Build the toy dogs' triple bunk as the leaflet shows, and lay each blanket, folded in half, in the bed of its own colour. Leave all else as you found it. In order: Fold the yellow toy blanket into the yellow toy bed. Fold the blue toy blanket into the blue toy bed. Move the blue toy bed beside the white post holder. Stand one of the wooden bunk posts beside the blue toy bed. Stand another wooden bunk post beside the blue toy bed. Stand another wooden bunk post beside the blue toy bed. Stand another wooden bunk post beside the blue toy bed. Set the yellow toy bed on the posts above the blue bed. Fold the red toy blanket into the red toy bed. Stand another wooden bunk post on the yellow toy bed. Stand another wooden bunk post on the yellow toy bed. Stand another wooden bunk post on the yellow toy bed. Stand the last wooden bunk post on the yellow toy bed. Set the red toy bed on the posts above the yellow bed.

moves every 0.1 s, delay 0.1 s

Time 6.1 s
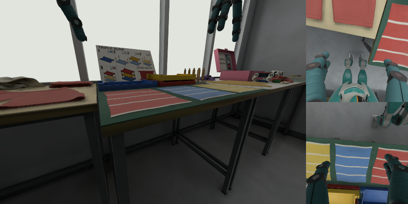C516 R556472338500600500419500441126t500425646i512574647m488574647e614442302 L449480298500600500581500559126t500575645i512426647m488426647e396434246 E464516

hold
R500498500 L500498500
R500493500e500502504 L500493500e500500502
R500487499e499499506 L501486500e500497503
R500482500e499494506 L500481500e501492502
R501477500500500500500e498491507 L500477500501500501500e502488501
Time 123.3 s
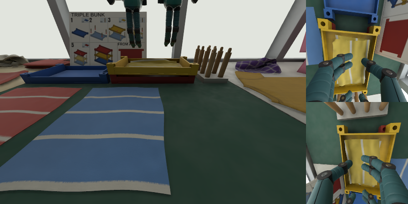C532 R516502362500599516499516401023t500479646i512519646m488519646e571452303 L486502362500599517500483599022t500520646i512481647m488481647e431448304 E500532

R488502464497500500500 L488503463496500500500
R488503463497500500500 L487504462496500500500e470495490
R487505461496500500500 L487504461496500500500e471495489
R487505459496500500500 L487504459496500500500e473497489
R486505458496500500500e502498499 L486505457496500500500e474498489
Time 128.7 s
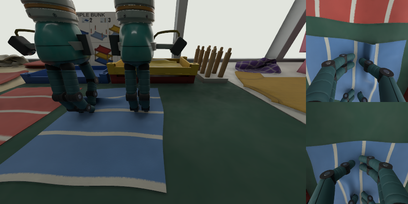C532 R495533301500600497500497400008t500487645i512512646m488512646e569468304 L464532301500600498500502600008t500513645i512487647m488487647e392457289 E500532

R500495500 L499496500
R500494500t500499500i500500501 L499495499t500502500
R500495500i500499500m500499500 L500496499t500498499
Rt500501499
Lt500497499
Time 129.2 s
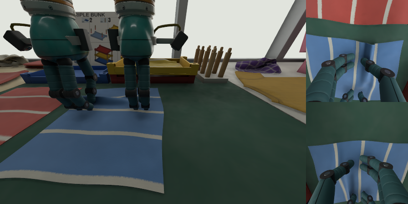C532 R495530300500600497500497400012t500485646i512514647m488514647e569467304 L464530301500600498500502600013t500517646i512487647m488487647e392456289 E500532

R500500500
hold
Rt500494500i500506500m500507500 Lt500506500i500494500m500494500
R500500499t500485500i500515500m500515500 L500499500t500515500i500485500m500486500
R500499498t500485500i500515500m500515500 L500499499t500515500i500485500m500485500
R500499497 L500499498
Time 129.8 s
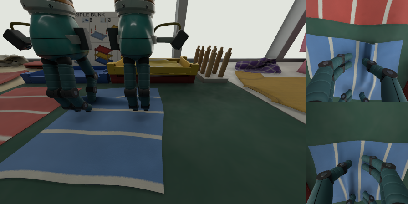C532 R495530300500600497499497400028t500477646i512522647m488521647e569467304 L464529301500600498500502600028t500523646i512479647m488479647e392456289 E500532

R500499497
R500499497 L500499498
R500499497 L500499498
R500499497 L500499498
R500499497 L500499498
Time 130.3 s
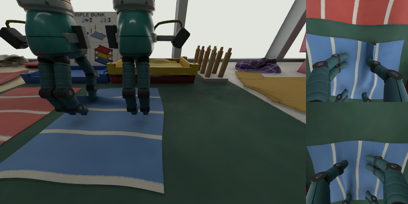C532 R495530298500600497500497400042t500470645i512529647m488529647e569467304 L464529300500600498500502600042t500530646i512471647m488471647e392455288 E500532

L500499498
R500500498 L500500498
R500500497 L500500499
L500500499
R500500499
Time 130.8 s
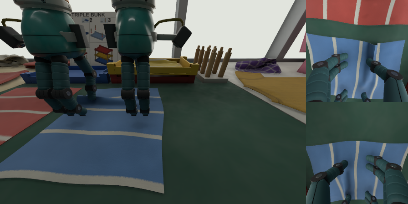C532 R495529297500600497499497400042t500470645i512529647m488529647e569466304 L464529299500600498500502600042t500530646i512471647m488471647e391455288 E500532

hold
hold
R500501500500501500500 L500501500500501500500
R501503500500503500500 L501503501
R501504499500504500500 L501504501500502500500
R501504499500504500500 L501504501
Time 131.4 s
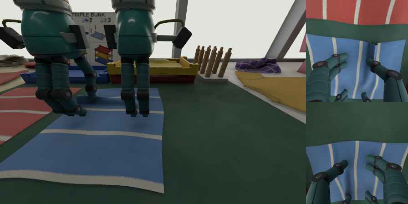C532 R495530297500600497497497400042t500470645i512529647m488529647e569467304 L464529299500600498501502600042t500530646i512471647m488471647e392456288 E500532

R501504500500503500500 L501505501500502500500
R502505500500504500500 L502505502500502500500
R502504500500504500500 L501504502500502500500
R501503499500503500500 L501503501
R500502500
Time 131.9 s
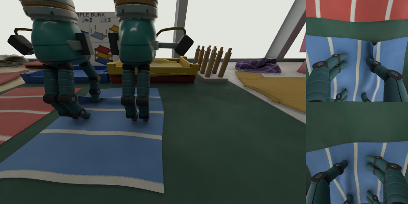C532 R496532297500600497490497401042t500470645i512529647m488529647e570468304 L465531300500600498505502600042t500530645i512471647m488471647e392457289 E500532

R501502500
Lm500501499
hold
Rt500504501i500496500m500497500 Lt500497500i500504499m500504499
Rt500509498i500492498m500492498 Lt500492498i500507498m500507499
Rt500519495i500485496m500485496 Lt500483495i500514496m500513497
Rt500524491i500482494m500481494 Lt500478492i500517495m500516495
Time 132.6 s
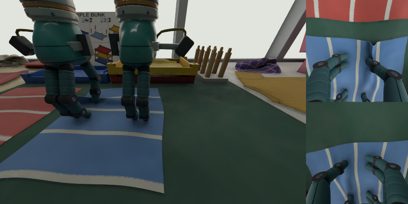C532 R496532297499600498489498401037t500471646i512526647m488526647e570468304 L465532300500600499505501600036t500528645i512474646m488474646e393457289 E500532

Rt500496501i500504501m500504501 Lt500505502i500497502m500497501
Rt500486505i500510503 L500500500i500491503
Rt500480507 Lt500514505
Rt500490503 Lt500507502
Rt500492502 Lt500505502
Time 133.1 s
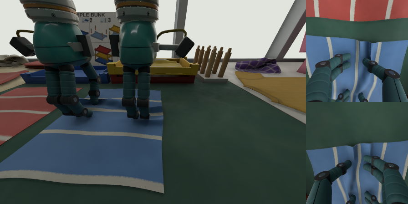C532 R496532296500600497489497401029t500477645i512523646m488523646e570469304 L465532300500600498505502600029t500523645i512477646m488477646e393457290 E500532

R500500501t500493501 L500500501t500505501
Rt500493501
Rt500494501 Lt500505501
hold
Rt500497500
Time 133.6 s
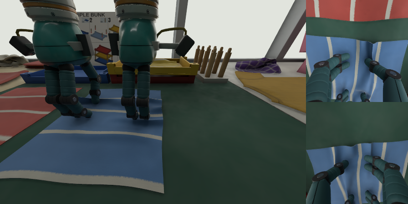C532 R496532296500600497489497401037t500471646i512525646m488525646e570468304 L465532300500600498506502600035t500527646i512475646m488475646e393457290 E500532

Rt500499500i500499500m500499500 Lt500501500i500501500m500501500
R500502501t500503499 L500502500t500496499i500502500m500502500
R500503501t500517495i500489497m500490497 L500502501t500487496i500509498m500509498
Rt500528490i500481494m500481494 L499502500t500478492i500516495m500516495
Rt500531486i500477492m500478492 Lt500477491i500518494m500518494
Rt500492504i500506503m500506503 Lt500487496i500512497m500512497
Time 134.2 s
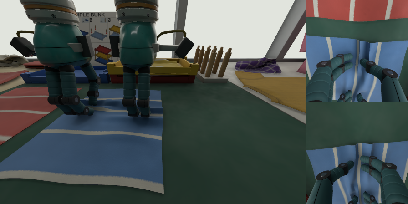C532 R496533297500600497489497401004t500490639i512512643m488512642e570469304 L465532300500600498505502600008t500511640i512486643m488486643e393458289 E500532

Ri500514505 Lt500516507i500489504m500489504
Rt500479509 Lt500522509m500484506
R500501500 Lt500518506m500486504
R500500500t500492502m500504501
Rt500492502 Lt500508502m500496501
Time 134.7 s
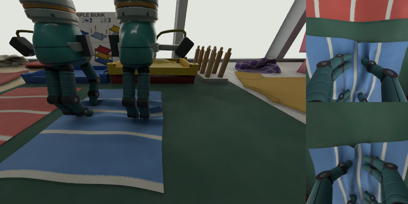C532 R498535296500600497489497401023t500481644i512521646m488520646e572471304 L467534299500600498505502600023t500519644i512479646m488479646e395460289 E500532

Rt500493502 Lt500508502
Lt500508502m500497501
Lt500508502
Lt500508502
hold
